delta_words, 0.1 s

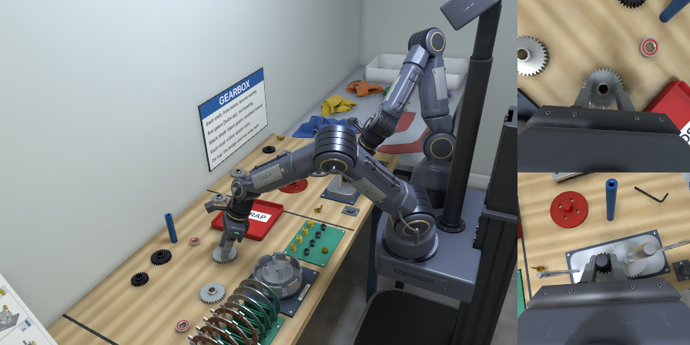R 252 767 1282, -43 83 36, 64 0 77, 24. L -178 834 952, -40 91 -7, -18 0 98, 41. Base. Camera 860, -4 52 86, 100 9 0

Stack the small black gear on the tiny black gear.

R right 1 down 16 near 1 tipaway 0 close 24 L right 0 B500500500
